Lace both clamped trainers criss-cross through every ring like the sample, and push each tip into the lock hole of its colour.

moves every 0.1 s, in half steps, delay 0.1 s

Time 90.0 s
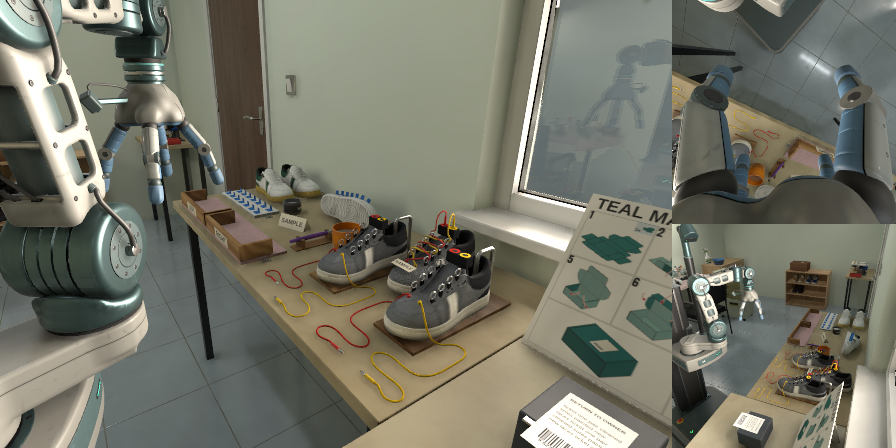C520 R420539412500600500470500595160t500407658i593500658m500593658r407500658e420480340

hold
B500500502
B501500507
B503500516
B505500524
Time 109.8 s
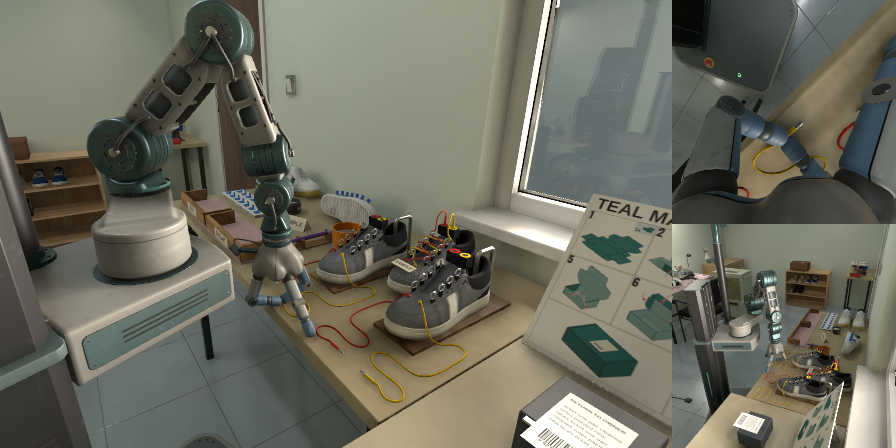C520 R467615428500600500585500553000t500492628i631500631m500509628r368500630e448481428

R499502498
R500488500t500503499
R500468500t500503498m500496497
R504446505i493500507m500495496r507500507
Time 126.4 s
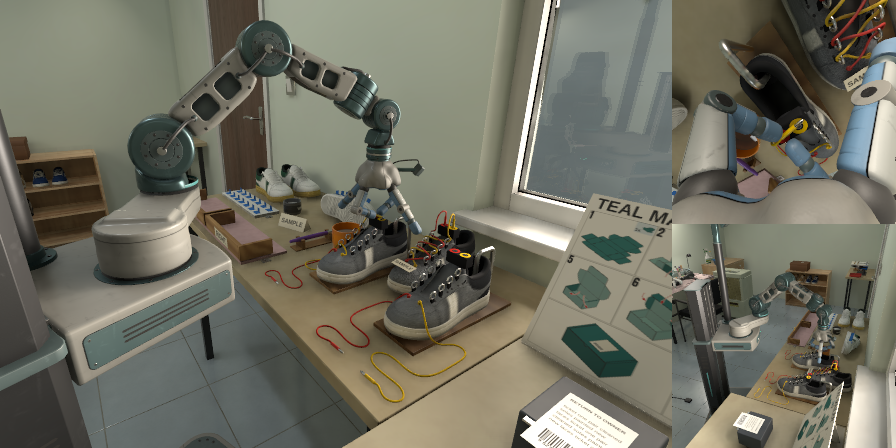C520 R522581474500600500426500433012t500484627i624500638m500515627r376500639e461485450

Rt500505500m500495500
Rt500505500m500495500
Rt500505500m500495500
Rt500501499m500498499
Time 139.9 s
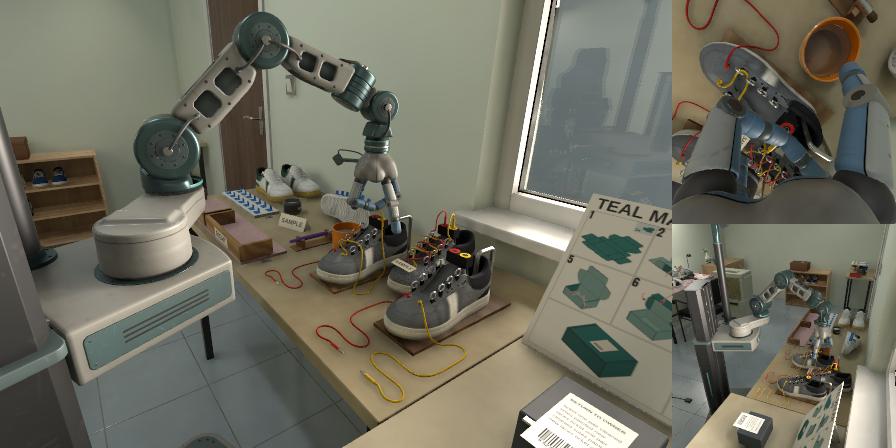C520 R521578474500600499590501544000t500493628i597500656m500508628r403500656e460481450

R503516503t500504496m500493493r501500500
R500510500m500494494
hold
hold
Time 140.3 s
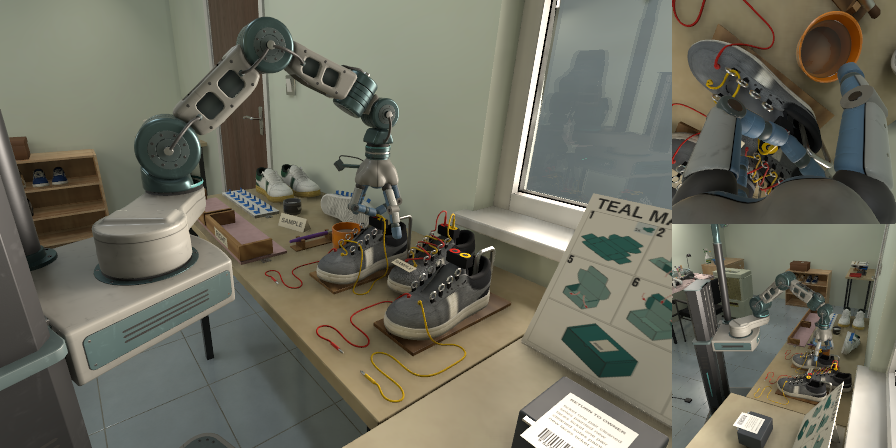C520 R521581475500600500590500544000t500493628i597500656m500508628r404500656e462483451

Ri501500500r499500500
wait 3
Rt500503497i501500499m500495495
Rt500501499i500500499m500498498
Rt500499500i499500500m500501500
Rt500497500i500500501m500504500
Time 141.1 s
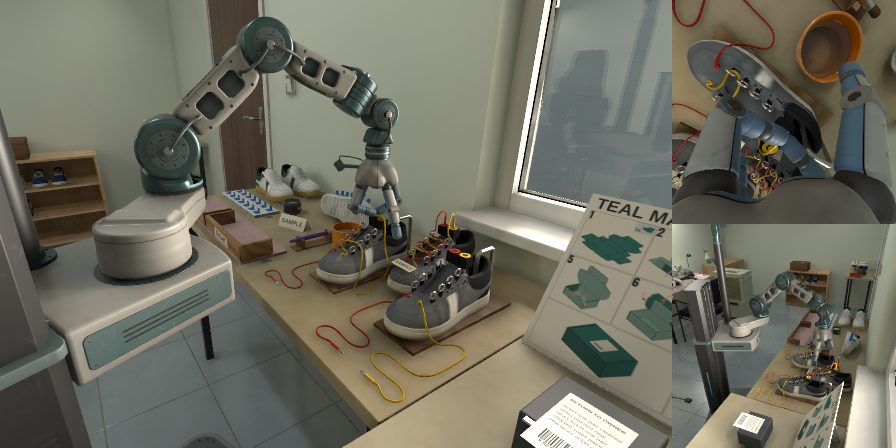C520 R521581475500600500590500544000t500493628i598500656m500508628r403500656e462483451

Rt500494500m500506500
Rt500492500i513500493m500507500r487500493
Ri517500489r481500489
Rr482500488
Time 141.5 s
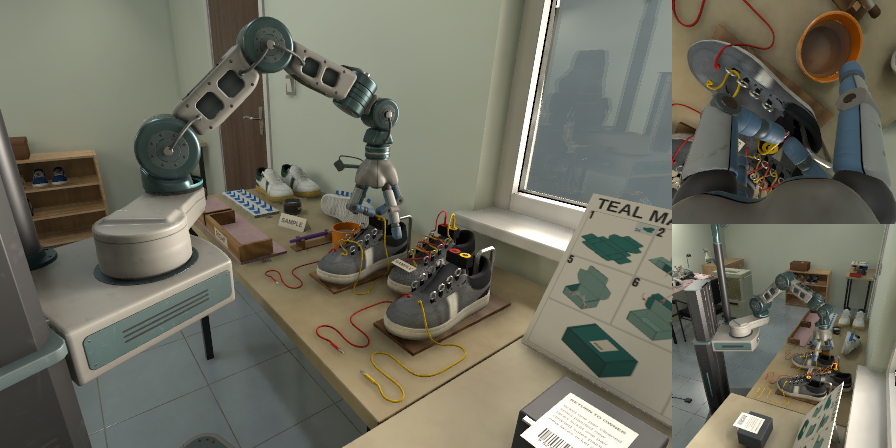C520 R521581475500600500590500544005t500488628i598500656m500512628r402500656e462483451

R502500499i511500492r486500489
R505500491i511500491r490500492
R510502481r494500495
R513502476i506500494r496500496
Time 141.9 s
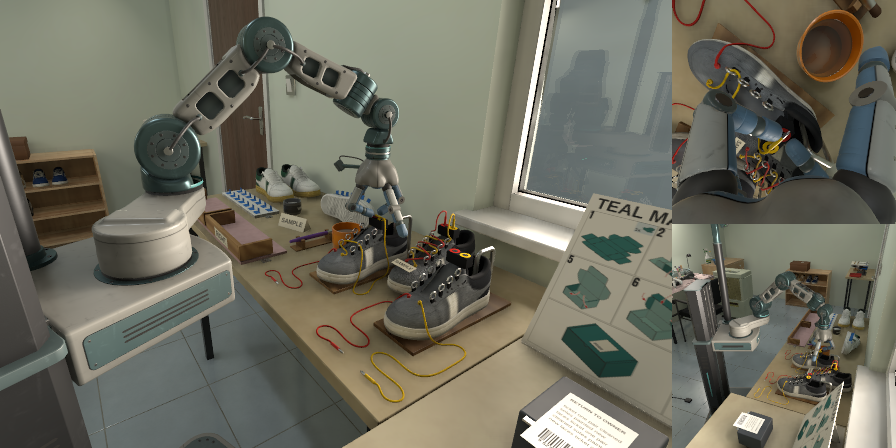C520 R522581475500600500590500544013t500484628i617500644m500516628r380500642e462483451

R512502477i503500497
R507502486
Rr499500499
hold
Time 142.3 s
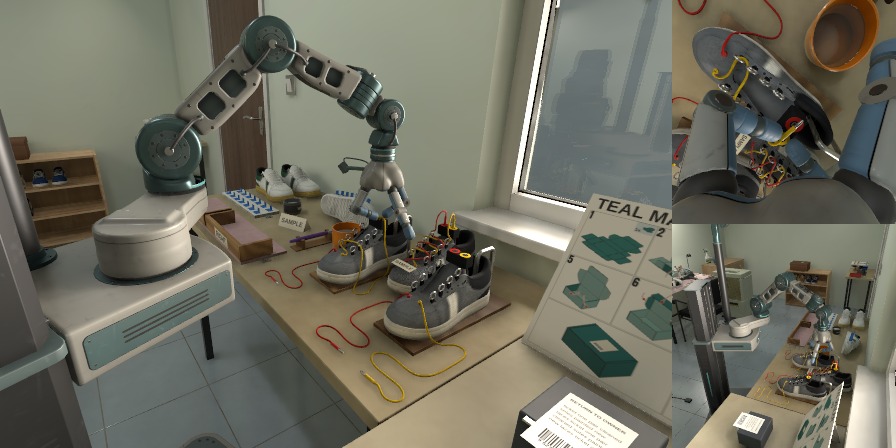C520 R524581470500600500590500543013t500484628i623500638m500516628r377500639e463483449

Ri501500500
hold
Rt500501500
hold
Rm500500499
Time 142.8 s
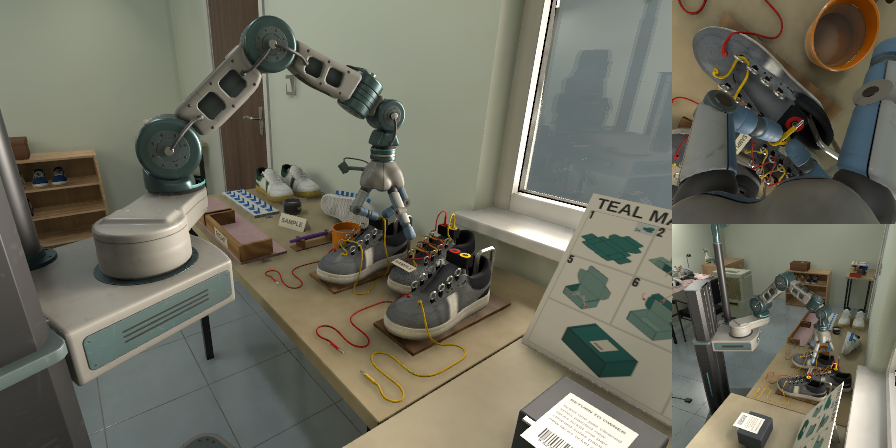C520 R524581470500600500590500543012t500485627i624500638m500516627r376500639e463483449

hold
Rt500499500
R500500500t500505500m500496500
Rm500496501
Rm500496501
Rt500505500m500495500
Rt500505500m500495500
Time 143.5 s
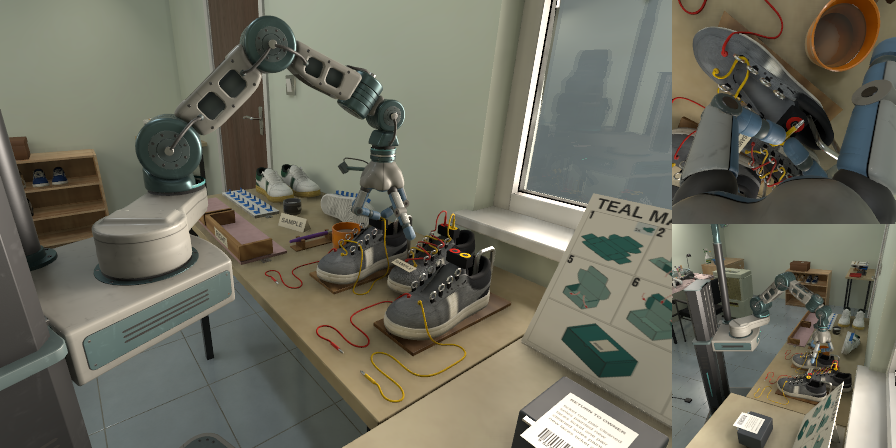C520 R524581470500600500590500543003t500490627i624500638m500512627r376500639e463483449

Rm500495500
Rt500500499m500499499
Rt500502498i498500502m500496497r502500502
Ri496500503r503500503
